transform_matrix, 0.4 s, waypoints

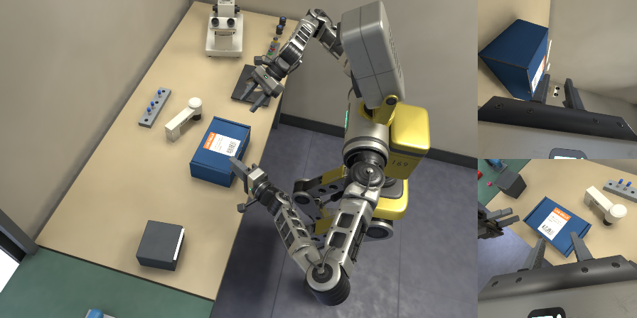R 428 -39 217, 50 50 -71, 71 -71 0, 50. L 426 166 143, 82 -57 -8, 9 -1 100, 30. Base. Camera 270 835 1112, 12 -58 -81, -97 -24 3
right matrix: 0.497 0.708 0.502 0.428 0.500 -0.706 0.501 -0.039 0.709 0.002 -0.705 0.217; gripper: 0.050
left matrix: 0.569 0.086 0.818 0.426 0.821 -0.009 -0.571 0.166 -0.041 0.996 -0.076 0.143; gripper: 0.030
base: 0.000 0.000 0.000

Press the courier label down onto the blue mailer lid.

done
